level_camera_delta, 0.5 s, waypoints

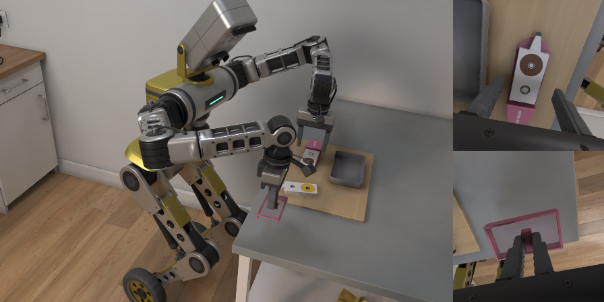R 152 729 936, 0 100 0, -33 0 -94, 13. L 309 746 1261, -1 100 -1, -94 0 34, 70. Base. Camera 818, 2 53 85, 100 -5 0

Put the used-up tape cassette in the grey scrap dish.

R500501500500500500488 L501545501501500500500 B500500500
